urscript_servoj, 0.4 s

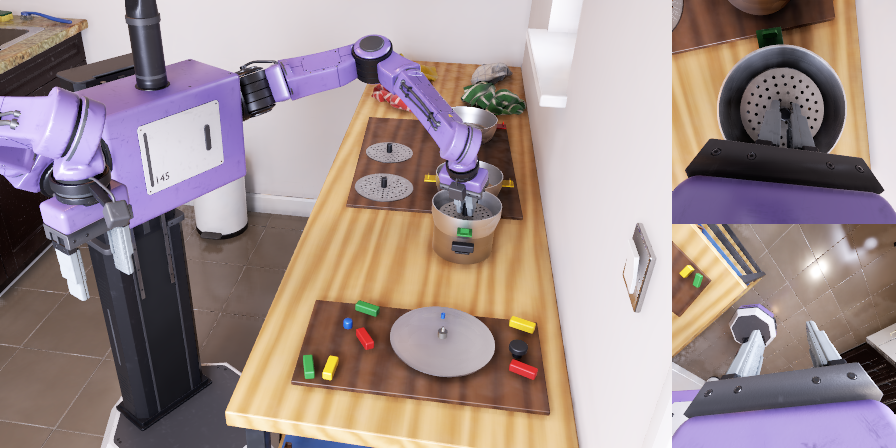R joints 161 50 30 85 85 121 -31, 483 -399 358, -1 0 -100, 8 -100 0, 60. L joints 115 55 51 85 -60 -107 -20, 540 452 116, -7 40 -91, 99 17 0, 15. Torso joints 734. Base. Camera 1181 -736 871, -56 64 -52, 75 66 0
servoj([2.8045, 0.8810, 0.5234, 1.4859, 1.4920, 2.1060, -0.5476]) # right
rq_move(91) # right
servoj([2.0053, 0.9557, 0.8936, 1.4855, -1.0474, -1.8600, -0.3475]) # left
rq_move(215) # left
set_torso([0.734])
set_base([0.000, 0.000, 0.0000])

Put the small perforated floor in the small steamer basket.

servoj([1.9616, 0.9478, 0.8797, 1.4822, -1.0934, -1.7893, -0.3581]) # left
rq_move(255) # left
set_base([0.000, 0.000, 0.0001])
